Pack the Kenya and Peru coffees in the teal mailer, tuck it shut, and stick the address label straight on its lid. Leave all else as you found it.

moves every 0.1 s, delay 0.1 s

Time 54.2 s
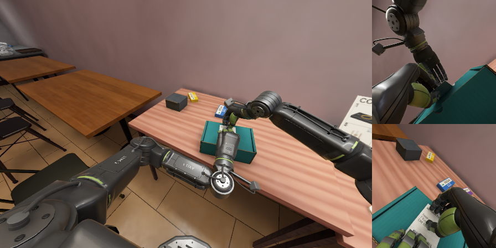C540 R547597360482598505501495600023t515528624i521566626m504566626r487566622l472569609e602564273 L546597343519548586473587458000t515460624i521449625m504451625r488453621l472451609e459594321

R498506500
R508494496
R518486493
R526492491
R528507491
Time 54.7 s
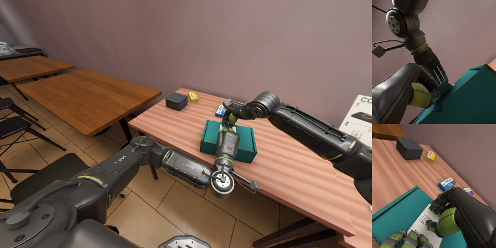C540 R550596359482598505501495600023t515528624i521566626m504566626r487566622l472569609e605564271 L546597343519548586473587458000t515460624i521449625m504451625r488453621l472451609e459594321

R519512494
R506509497
hold
R499505499
Rt500499501
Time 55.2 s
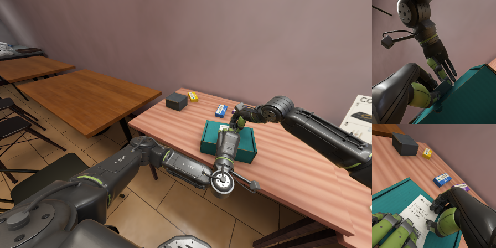C540 R556599357482598505501495600022t515528624i521566626m504566625r487566622l472569609e608566268 L546597343519548586473586458000t516460624i521449625m504451625r488453621l472451609e459594322

hold
Lt500492497i499506498m500504498
L499497499t500497499i500502499m500501499
Rt499499500m499501501 L499496499t500501500i500499500m500499500r500499500l500499500
Rm499502501 L499496499t500503500i500496500m500496500r500497500l500496500e500495502
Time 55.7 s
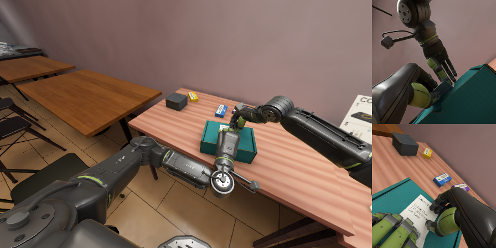C540 R556599357482598505501495600022t515528625i521566626m504565625r487566622l472569609e608566268 L546597343519548586473586458000t516461624i521449625m504451625r487453621l472451609e459594322

Rr500501499 L499496499t500504499i500494500m500494500r500494500l499495500
L499494499t499510500i500489501m500489500r500487500l499482501
L499493498t498510500i500490501m500488501l500485500
L499493497t497508500r500492500
Rr500500501 L498494496t496504499r500493501
